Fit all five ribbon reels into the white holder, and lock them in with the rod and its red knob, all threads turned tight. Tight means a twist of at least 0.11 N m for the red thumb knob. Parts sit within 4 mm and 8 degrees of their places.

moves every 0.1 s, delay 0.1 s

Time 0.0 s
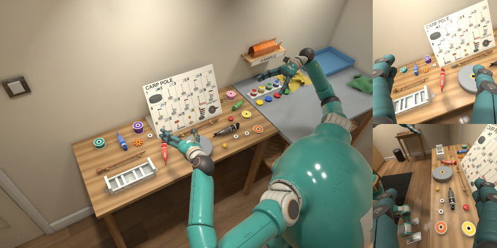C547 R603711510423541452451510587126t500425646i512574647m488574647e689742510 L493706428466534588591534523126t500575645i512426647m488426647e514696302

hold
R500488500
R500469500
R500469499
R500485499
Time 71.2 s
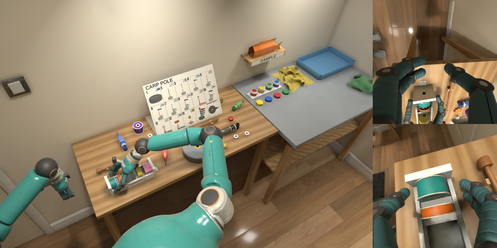C547 R417776416439573470466510594086t500449646i512549647m488557647e526717434 L374757396494598521452479585031t500525645i512477646m488477647e344720320

hold
hold
R502491501e502492500
R504481502e505487500
R507473505503498498500e505480501
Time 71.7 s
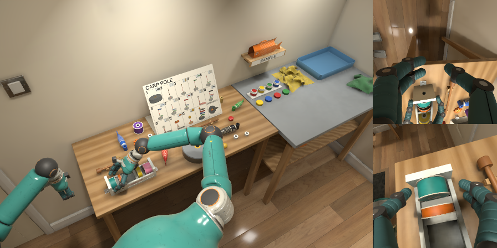C547 R417775416439573470466510593084t500451646i512547647m488557647e527716434 L374757396494598521452479585031t500525645i512477646m488477647e345720320

R511469508507496495500
R514471513511494493500
R516475517513493491500
R519486520513492490500
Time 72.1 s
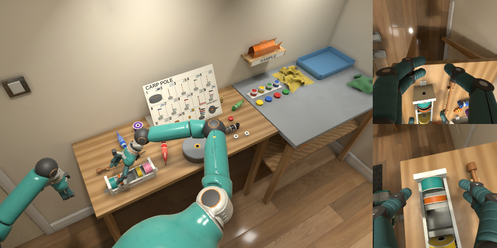C547 R422763420445579475461502592084t500451646i512547647m488557647e529706434 L374757396494598521452479585031t500525645i512477646m488477647e344720320

R520492524514492490500
R518497527514492490500
R515499528514492490500
R511501529514492489500e490489499
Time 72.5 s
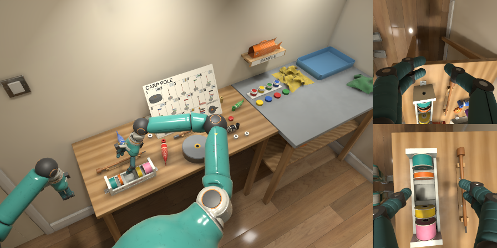C547 R430759430459590487450490586084t500451646i512547647m488557647e529699433 L374757396494598521452479585031t500525645i512477646m488477647e344720320

R508500531514492489500e486489499
R505500532514492490500e485491499
R504501532514493490500e483493499
R502500533514493490500
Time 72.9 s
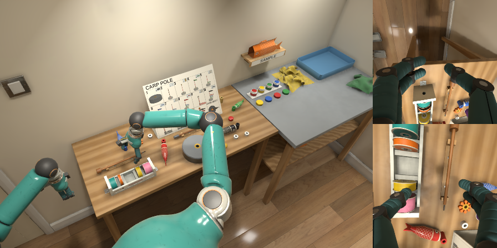C547 R434759444475597502438482576084t500451646i512547647m488557647e524695433 L374757396494598521452479585031t500525645i512477646m488477647e345720320

R500500532514492490500
R499501532514492490500
R498501532515492490500
R497501533515492490500
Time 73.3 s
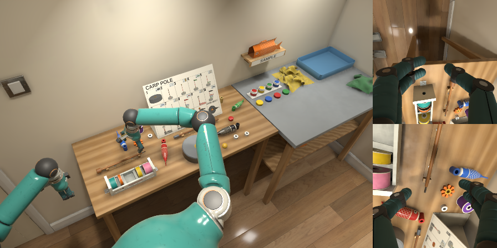C547 R435759459488597520426477564084t500451646i512547647m488557647e516694432 L374757396494598521452479585031t500525645i512477646m488477647e345719320

R497501532514492490500
R497501532514492490500e482499496
R497502532515492490500e481500496
R497502533515492491500e482504497
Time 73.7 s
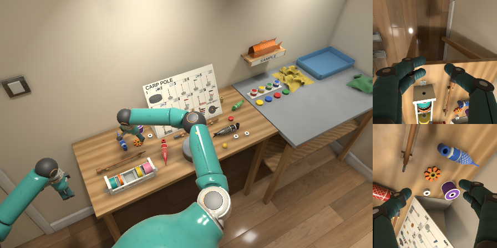C547 R434760473498592540416477549084t500451646i512547647m488557647e507694431 L374757396494598521452479585031t500525645i512477646m488477647e345719320

R497504533514493491500e482505496
R498507532514493490500
R497509531514492490500
R498513529513492491500
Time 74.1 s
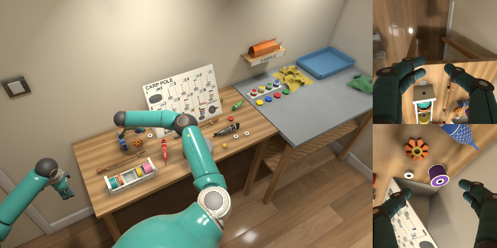C547 R433761488505581559408481534084t500451646i512547647m488557647e498696429 L374757396494598521452479585031t500525645i512477646m488477647e345719320

R499515524511494493500
R500516516508496496500
R500514508504498498500
R500509502
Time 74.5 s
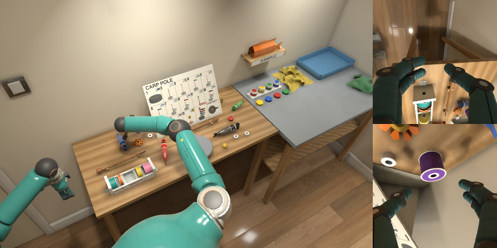C547 R432767499507570571404487523084t500451646i512547647m488557647e493703428 L374757396494598521452479585031t500525645i512477646m488477647e345719320

hold
hold
hold
hold
R502508505
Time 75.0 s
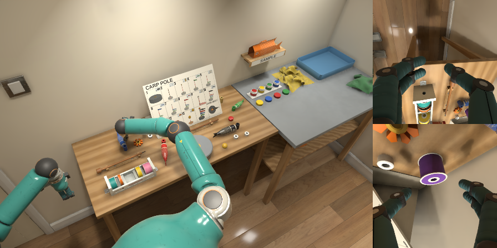C547 R432769499507569572403487522084t500451646i512547647m488557647e493704428 L374757396494598521452479585031t500525645i512477646m488477647e345719320

R503516510
R503520509
R501517505
R501514502
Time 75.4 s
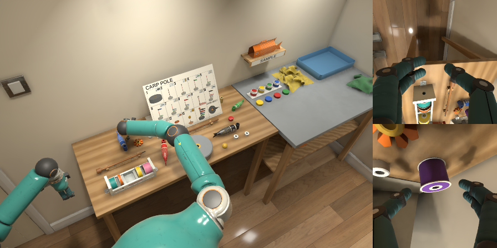C547 R433776503507569572403487522084t500451646i512547647m488557647e491709427 L374757396494598521452479585031t500525645i512477646m488477647e345719320

R500510501
R500506500
hold
hold
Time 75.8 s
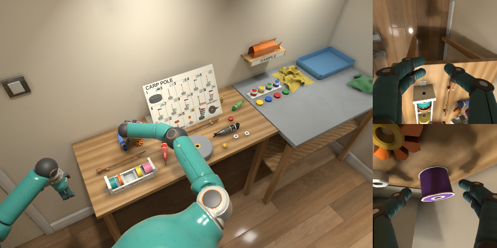C547 R433780503507569572403487522084t500451646i512547647m488557647e490712427 L374757396494598521452479585031t500525645i512477646m488477647e345719320

hold
Rt500515500i500482500
Ri500483500
Ri500484500
Ri500485500
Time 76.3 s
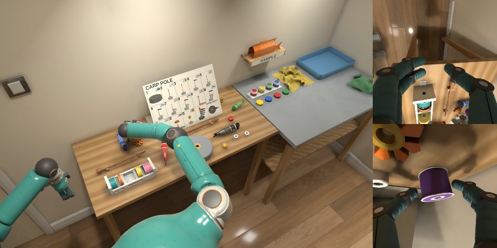C547 R433780503507569572403487522065t500464646i512534647m488557647e490712427 L374757396494598521452479585031t500525645i512477646m488477647e345719320

Rt500503499i500485499
Rt500507498i500485498
Rt500511498
Rt500514497
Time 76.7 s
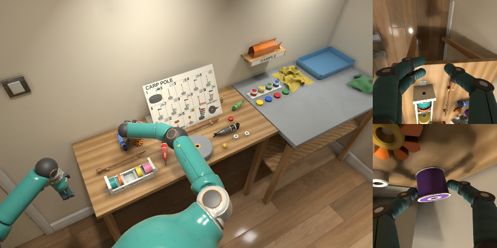C547 R433779503507569572403487522063t500463645i512528648m488557647e490712427 L374757396494598521452479585031t500525645i512477646m488477647e345719320

Rt500517497
Rt500519496
hold
hold
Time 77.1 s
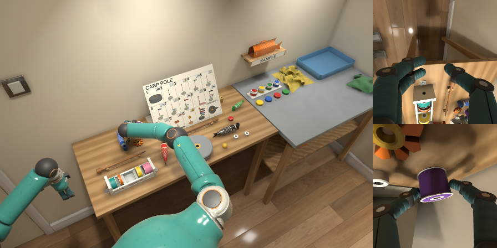C547 R433779503507569572403487522060t500468645i512532649m488557647e491712427 L374757396494598521452479585031t500525645i512477646m488477647e345719320

R500492500499500500500
R500482499498501501500
R500472497494504504500e504480502
R500468493490506507500e504476502
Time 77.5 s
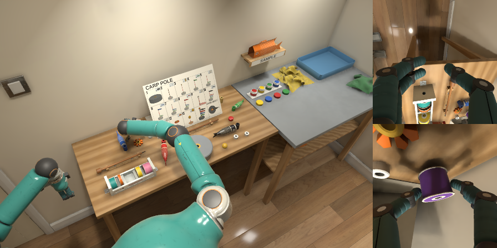C547 R433774502507571570404486524059t500469645i512534649m488557647e492710428 L374757396494598521452479585031t500525645i512477646m488477647e345719320

R500465489488508508500e508477501
R500467483487508509500
R500471478487508509500
R500473475487509509500
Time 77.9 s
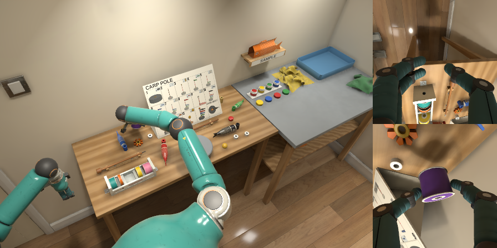C547 R433760496505583556409480538059t500469645i512534649m488557647e495700428 L374757396494598521452479585031t500525645i512477646m488477647e345719320

R501478471487509508500
R501481469487508508500
R501483468486508509500
R501486467486509509500e517490502
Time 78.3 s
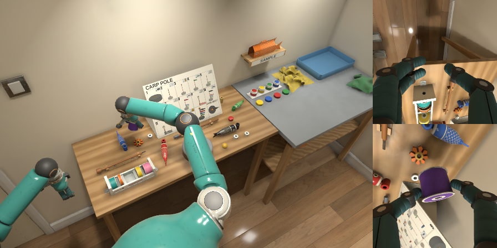C547 R433751483500592538418478553059t500469645i512534649m488557647e501693430 L374757396494598521452479585031t500525645i512477646m488477647e345719320

R501488466487509509500e518490502
R501490465487509509500
R502492465486508509500
R502495465486508508500
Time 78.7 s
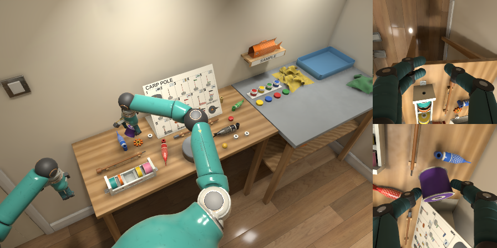C547 R434746468490598520429479568059t500469645i512534649m488557647e509690431 L374757396494598521452479585031t500525645i512477646m488477647e345719320

R501496465487508508500
R501499464487509509500
R502502464486509509500e523504503
R502503465486508509500e522504502
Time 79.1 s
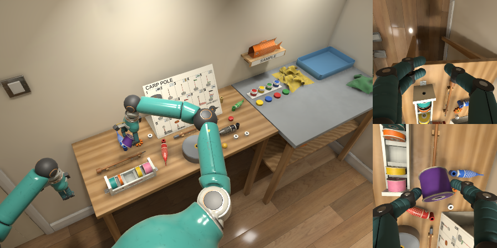C547 R434745452479598502441485580059t500469645i512534649m488557647e518691432 L374757396494598521452479585031t500525645i512477646m488477647e345719320

R502505465487508509500e522506501
R502507465487508509500e523507501
R502511465486508509500
R501514467487508508500
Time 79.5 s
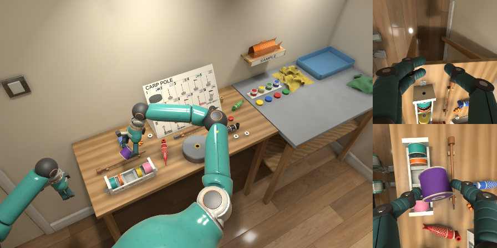C547 R435747436466593487453495588059t500469645i512534649m488557647e528693432 L374757396494598521452479585031t500525645i512477646m488477647e345720320

R501518474488508508500
R501521481489507507500
R501519490492505505500
R500515497496502503500
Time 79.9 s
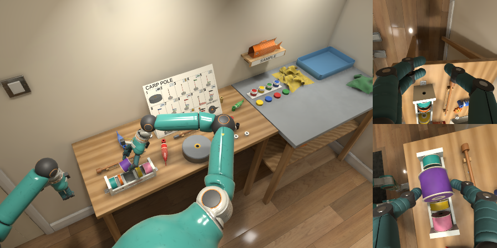C547 R435755425454585476463506593059t500469645i512534649m488557647e537699432 L375757396494598521452479585031t500525645i512477646m488477647e344720320

R500509500
hold
R500500500500500500500
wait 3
R500508500500503502500
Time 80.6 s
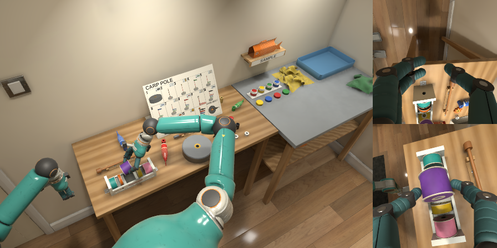C547 R435758425452584474464508593059t500469645i512534649m488557647e538702432 L374757396494598521452479585031t500525645i512477646m488477647e344720320

R499516499500506504500
R500523499500505503500
R500525501
R500522500
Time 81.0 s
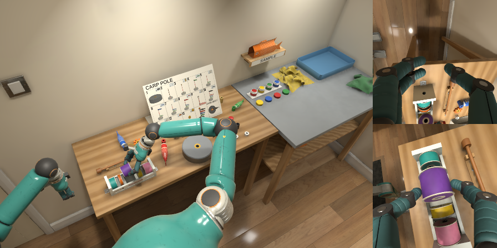C547 R435764424447582477469506595059t500469645i512534649m488557647e540705432 L375757396494598521452479585031t500525645i512477646m488477647e345720320

R499515500e496504501
R498508498
R496502498
R498501499499500501500
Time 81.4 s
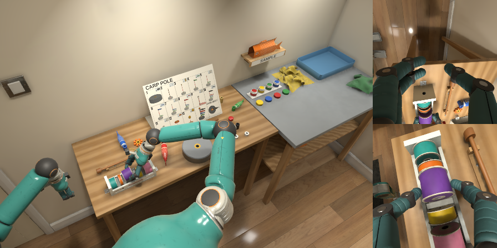C547 R435771424447582477470507595059t500469645i512534649m488557647e539707432 L375757396494598521452479585031t500525645i512477646m488477647e344720320

R500502501499500503500
R502503501497500505500
R503503501496500507500
R503504502496500507500
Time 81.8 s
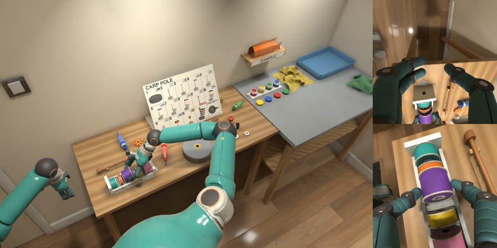C547 R434772424444579475469508595059t500470645i512534649m488557647e540709432 L374757396494598521452479585031t500525645i512477646m488477647e344720320

R503504502496500507500
R503506502497500506500
R503508502498500504500
R502508501
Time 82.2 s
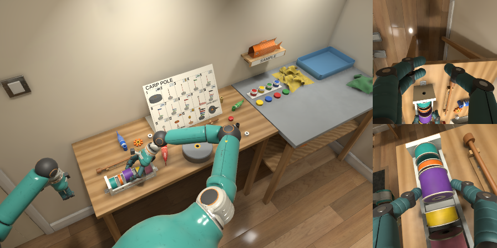C547 R435774425437572471468510594059t500470645i512534649m488557647e545714431 L374757396494598521452479585031t500525645i512477646m488477647e344720320

R500507500
hold
hold
R500501501500500500500t500494502
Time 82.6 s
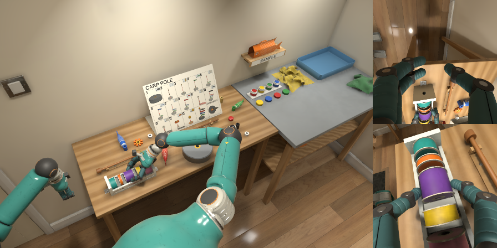C547 R436776425435570471468510594059t500469645i512534649m488557647e546716431 L375757396494598521452479585031t500525645i512477646m488477647e344720320

Rt500491502
Rt500490502
Rt500487500i500511501
Rt500477497i500521501
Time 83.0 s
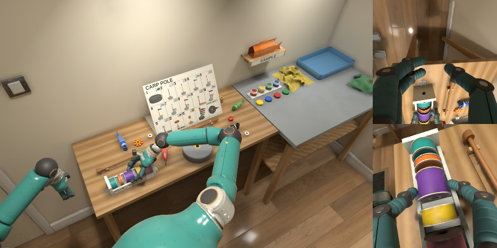C547 R436777426435570471468510594065t500460647i512528648m488557647e546716431 L374757396494598521452479585031t500525645i512477646m488477647e344720320

Rt500488498i500521501
Rt500498499i500521499
Rt500506501i500509498
Rt500506501i500500498
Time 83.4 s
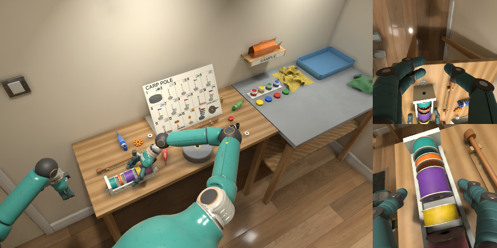C547 R436777425435570471468510594091t500445645i512549650m488557647e546716431 L375757396494598521452479585031t500525645i512477646m488477647e344720320

Rt500504500i500496498
Ri500496499
Ri500498499
hold
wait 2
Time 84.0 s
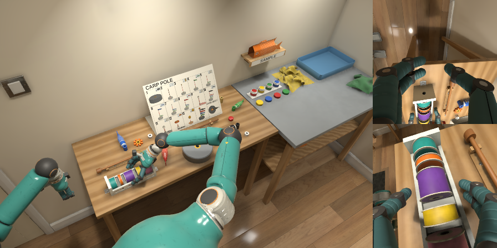C547 R436777425435570471468510594084t500451646i512548647m488557647e546716431 L374757396494598521452479585031t500525645i512477646m488477647e344720320

R501491500t500501500i500496500m500496500 L504501506
R503480501t500509500i500488500m500489500 L510502513
R506470504501499500500i500488500m500489500 L516503522
R510466509501497501500t500507500i500490500m500489500e510482497 L521504528
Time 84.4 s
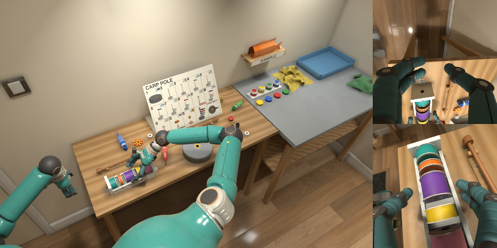C547 R437771425435571471468510594073t500456646i512541647m488550647e547714430 L377758400494598521452479585031t500525645i512477646m488477647e346720323

R514470521503494504500t500504500m500488500 L525505533
R519480533506490507500t500503500m500488500 L527505537
R524492539508488509500t500504500m500495500 L528507539
R528498541510488510500t500505500m500495500 L528507539
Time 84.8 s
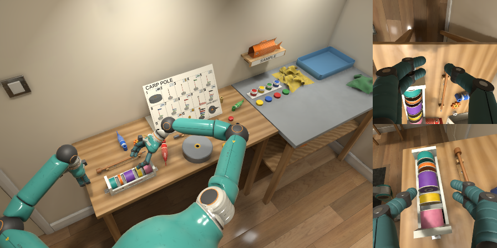C547 R443760436434568468457501590057t500461646i512534647m488537647e551710429 L388760415494598520452479586031t500525645i512477646m488477647e354722338

R533501537512490509500i500497499 L528508538
R537502533515492508500t500510498i500491498m500491498 L528509538
R539502528518494506500t500504499i500497499m500497499e523493489 L526511536
R539502525519496504500t500499500i500503501m500501500 L524513533
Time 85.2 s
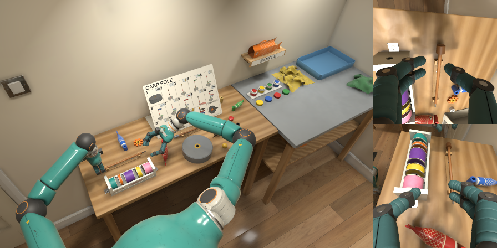C547 R458761452430565472447478582043t500469645i512529645m488531646e559713426 L400764432495598520452480586031t500525645i512477646m488477647e367723354

R539501525519497502500m500503501 L519516526
R537502524518497500500 L513517519
R531501522516497499500 L506516510
R523500518512498499500 L501513504
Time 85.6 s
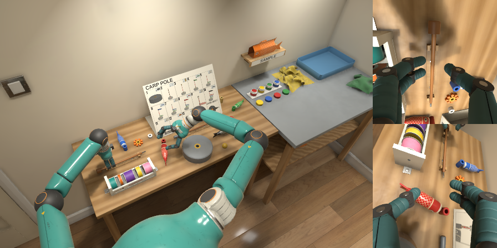C547 R475761463429569487444455570049t500467645i512533647m488533647e569709420 L408771442494598520452480586031t500525645i512477646m488477647e379724363

R512500510506499499500 L499508501
R504500504
hold
hold
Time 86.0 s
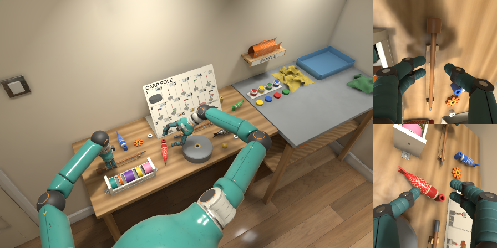C547 R479761467430571491442451565050t500466645i512533647m488533647e571708418 L407774443494598521452479585031t500525645i512477646m488477647e380725363

L500504502t500496500i500504500m500504500
L500510504t500495500m500505500
L501515503t500495500i500504500m500505500
L501517502t500495500i500504500m500505500
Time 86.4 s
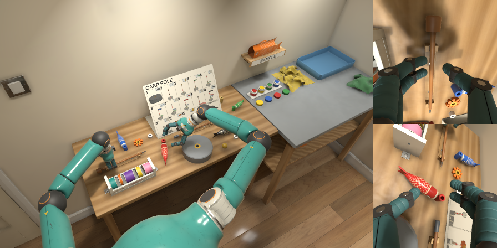C547 R479761467430571491442451565050t500466645i512533647m488533647e571708418 L408776444494598521452479585024t500521645i512480646m488480647e381726363

L500514501t500495500i500504500m500505500
L500510500t500495500i500504500m500505500
L500505500t500495500i500504500m500505500
Lt500495500i500504500m500505500
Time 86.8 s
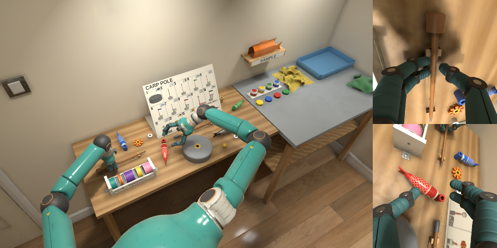C547 R479761467430571491442451565050t500466645i512533647m488533647e571708418 L408782444494598520452479585013t500515645i512484646m488486647e382729363

Lt500495500i500504500m500502500
Lt500495500i500504500m500500499
Lt500499499i500501500m500503499
Lt500490495i500508497m500511496
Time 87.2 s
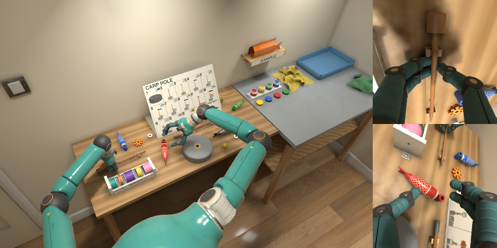C547 R479761467430571491442451565050t500466645i512533647m488533647e571708418 L408782444494598521452479585007t500511646i512487647m488486647e382729363

R501500501501500500500 L500499500t500480488i500516492m500519492
R510500509506498500500 L500494501t500474484i500521489m500523489
R520500520511497499500 L499488500i500520490
R528499529514495499500 L495484497
